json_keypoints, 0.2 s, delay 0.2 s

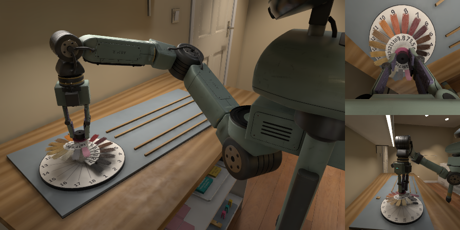R 688 151 127, 0 0 -100, -69 -72 0, 28. Base. Camera 119 564 518, 46 -76 -45, -85 -53 3
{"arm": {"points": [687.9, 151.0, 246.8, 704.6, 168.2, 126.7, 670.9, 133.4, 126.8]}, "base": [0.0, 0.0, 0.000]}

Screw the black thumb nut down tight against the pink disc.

{"arm": {"points": [687.7, 151.6, 246.8, 696.7, 155.5, 126.8, 678.4, 147.3, 126.8]}}
